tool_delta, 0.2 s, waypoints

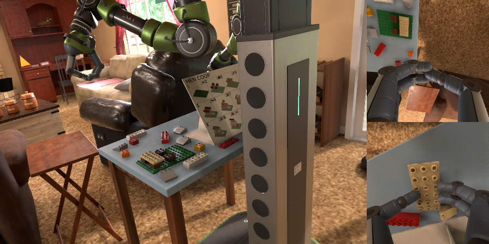R 104 422 1458, 1 100 0, 91 -1 41, 29, tips 0 -23 129, 12 23 131, -12 23 131. L -319 121 848, 0 100 0, -75 0 -66, 0, tips 0 4 127, 12 -2 129, -12 -2 129. Base. Camera 462, -4 33 94, 99 13 0

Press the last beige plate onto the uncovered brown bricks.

R479454477498499490485t500511495i500492498m500492498 L500500500t500495497i500504498m500504498 B500500500
